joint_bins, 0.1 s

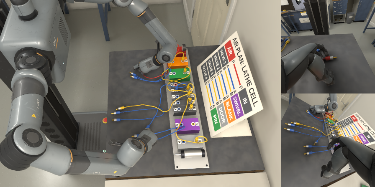R joints 84 102 -132 108 -17 24 77, 438 -347 120, 0 -1 -100, 57 82 -1, 39, tips 17 9 116, 27 84 117, 6 44 75, -13 40 67. L joints 77 25 -124 50 -47 83 58, 450 161 4, -10 46 -88, 92 39 10, 31, tips 17 -13 109, 27 -79 110, 6 -44 74, -13 -40 67. Torso joints 722. Base. Camera 451 -737 1137, -2 54 -84, 100 -4 -5

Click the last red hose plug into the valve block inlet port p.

128 128 128 128 128 128 128 104 128 128 128 128 128 128 128 128 128 128 128 128 128 128 128 128 128 128 128 65 128 127 128 128 129 128 128 128 128 128 128 128 128 128 128 128
